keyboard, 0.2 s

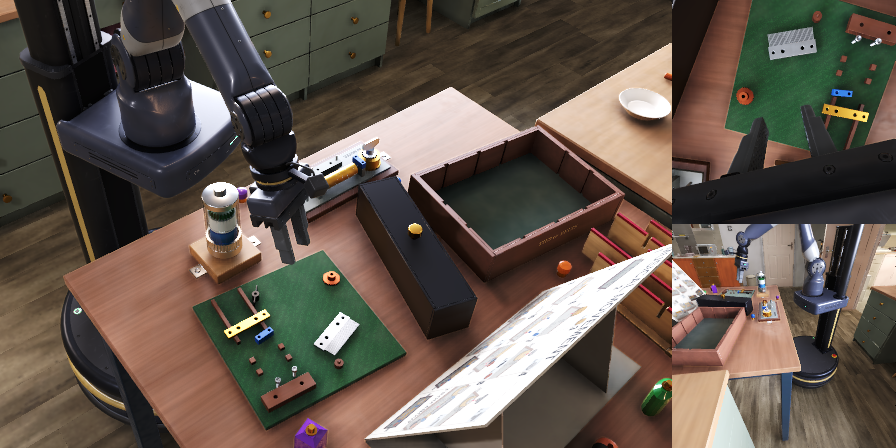R -22 781 708, 22 96 -19, -44 -8 -90, 38. Base. Camera 1745, 4 72 70, 100 -5 0

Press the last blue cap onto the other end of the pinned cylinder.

> a11 f9 s25 i4 e6 j3
